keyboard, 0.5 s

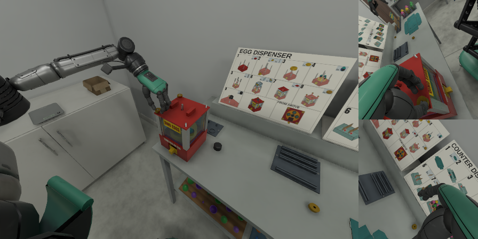R 570 229 99, -1 100 0, 16 1 99, 96, tips 15 -12 123, 24 106 124, 6 106 126, -10 41 66, -22 39 60. L -98 285 412, 0 100 0, -88 0 47, 24, tips 17 -31 123, 23 -70 126, 6 -70 125, -10 -40 64, -21 -39 58. Base. Head 25 34. Camera 1315, -3 64 76, 100 5 0

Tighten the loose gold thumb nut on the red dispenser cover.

R> x1 L> z12 thumb 2 -2 0 ring 0 -1 1 little 0 0 1
